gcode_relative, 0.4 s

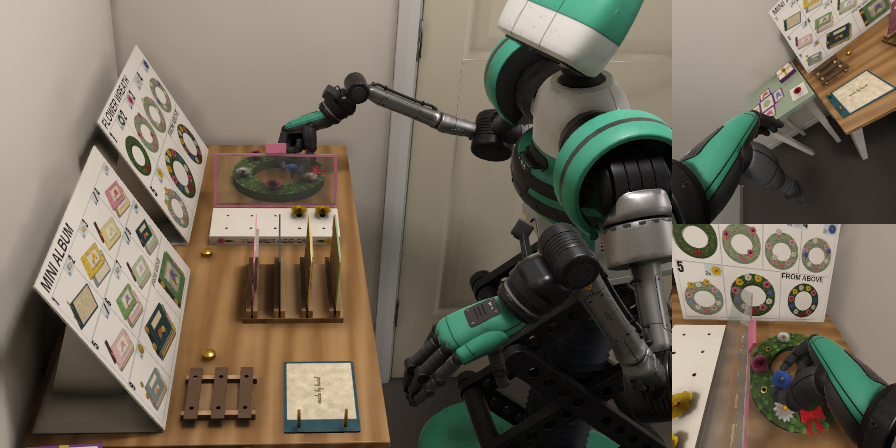R 503 -410 60, 22 38 -90, 86 -51 0, 16, tips 15 24 124, 15 65 125, 7 45 63, -10 43 56, -22 42 51. L 360 473 206, 0 0 -100, -100 0 0, 96, tips 15 12 123, 21 -106 124, 4 -106 125, -13 -107 122, -28 -104 102. Base. Camera 630 1263 924, -12 -85 -52, -99 12 3

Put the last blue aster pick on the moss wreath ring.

T1 G91 G1 X0.4 Y7.4 Z0.1 A0.0 B0.0 C0.0 S1.3
